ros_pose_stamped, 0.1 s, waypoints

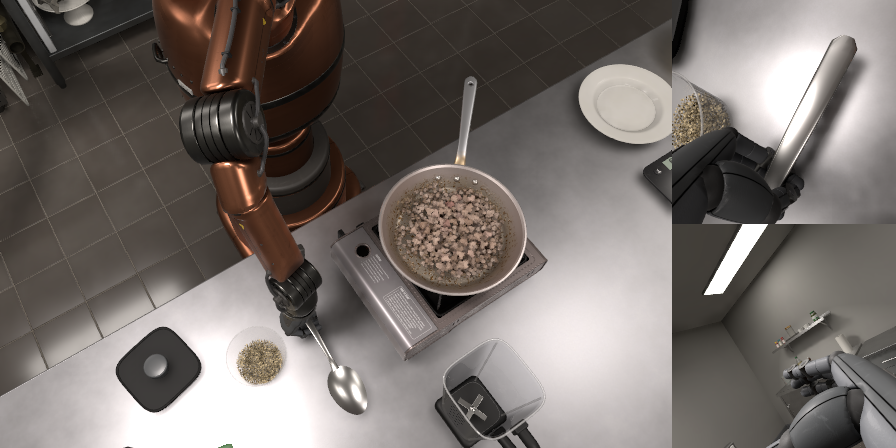R 594 -21 400, -7 100 4, 97 6 23, 81, tips 13 -10 103, 18 89 104, 3 90 105, -11 90 102. L 206 587 23, -55 16 -82, -81 14 57, 0, tips 11 -40 101, 17 -43 104, 3 -42 104, -10 -36 100. Camera 345 945 1190, -22 -39 -89, -85 53 -2
right_pose: {position: {x: 0.5941, y: -0.0206, z: 0.4003}, orientation: {x: -0.412, y: -0.557, z: -0.549, w: 0.467}}
right_gripper: {position: 0.0806}
right_thumb: {thumb_x: 0.0125, thumb_y: -0.0103, thumb_z: 0.1033}
right_index: {index_x: 0.0178, index_y: 0.0890, index_z: 0.1043}
right_middle: {middle_x: 0.0033, middle_y: 0.0896, middle_z: 0.1053}
right_ring: {ring_x: -0.0106, ring_y: 0.0899, ring_z: 0.1022}
left_pose: {position: {x: 0.2065, y: 0.5865, z: 0.0234}, orientation: {x: 0.606, y: -0.736, z: -0.250, w: 0.169}}
left_gripper: {position: 0.0000}
left_thumb: {thumb_x: 0.0112, thumb_y: -0.0401, thumb_z: 0.1008}
left_index: {index_x: 0.0173, index_y: -0.0428, index_z: 0.1040}
left_middle: {middle_x: 0.0033, middle_y: -0.0416, middle_z: 0.1036}
left_ring: {ring_x: -0.0098, ring_y: -0.0355, ring_z: 0.0999}

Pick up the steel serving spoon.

right_pose: {position: {x: 0.5941, y: -0.0212, z: 0.4004}, orientation: {x: -0.412, y: -0.557, z: -0.549, w: 0.467}}
left_pose: {position: {x: 0.2072, y: 0.5862, z: 0.0249}, orientation: {x: 0.604, y: -0.739, z: -0.249, w: 0.167}}
left_thumb: {thumb_x: 0.0112, thumb_y: -0.0351, thumb_z: 0.1008}
left_index: {index_x: 0.0173, index_y: -0.0458, index_z: 0.1030}
left_middle: {middle_x: 0.0033, middle_y: -0.0466, middle_z: 0.1036}
left_ring: {ring_x: -0.0098, ring_y: -0.0393, ring_z: 0.1000}
